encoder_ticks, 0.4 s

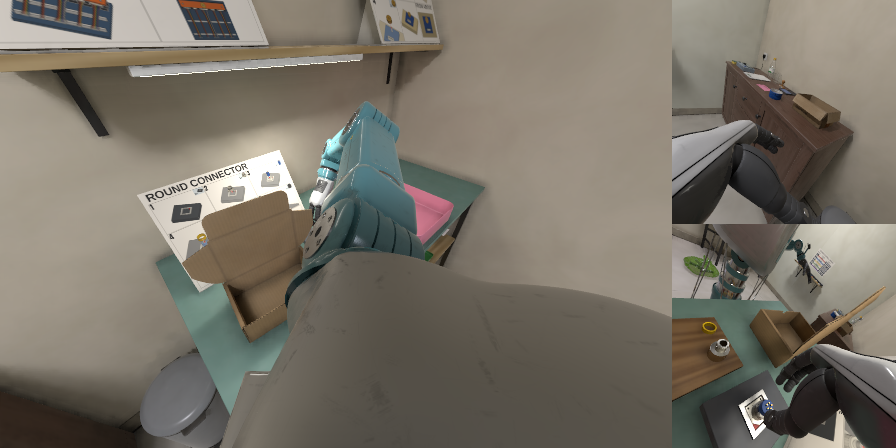R joints 44 101 -91 50 -13 83 42, 179 -675 94, 0 0 -100, 46 89 0, 37, tips 15 21 124, 23 73 125, 6 73 125. L joints -11 17 8 144 32 -63 65, 415 194 146, 38 -77 -52, -86 -50 11, 96, tips 15 12 123, 21 -106 124, 4 -106 125. Torso joints 278. Base. Head -86 39. Camera 86 -85 564, 6 -77 -63, -100 -8 0
2547,3193,1010,2621,1904,2997,2529,37,15,21,124,23,73,125,6,73,125,1917,2237,2141,3682,2418,1333,2787,96,15,12,123,21,-106,124,4,-106,125,278,0,0,2048,1075,2496

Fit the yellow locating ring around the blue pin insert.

2536,3265,1053,2819,1704,3010,2338,37,15,21,124,24,73,125,6,73,125,1917,2237,2142,3684,2419,1333,2788,96,15,12,123,21,-106,124,4,-106,125,278,0,0,2048,1075,2496
